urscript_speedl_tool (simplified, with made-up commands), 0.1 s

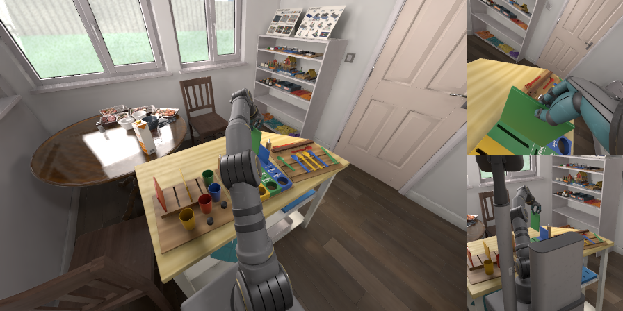R 96 401 694, -12 97 23, 89 0 46, 1, tips 13 31 104, 18 45 106, 3 45 105. Base. Head -33 39. Camera 661, 0 63 77, 100 0 0

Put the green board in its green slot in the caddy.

speedl(in_tool([-0.011, 0.002, 0.017, -0.04, 0.08, -0.01]), a=5)
rq_move(255)
set_thumb([0.000, 0.000, 0.000])
set_index([0.000, 0.000, 0.000])
set_middle([0.000, 0.000, 0.000])
set_base([0.000, 0.000, 0.00])
set_head([0.00, 0.00])
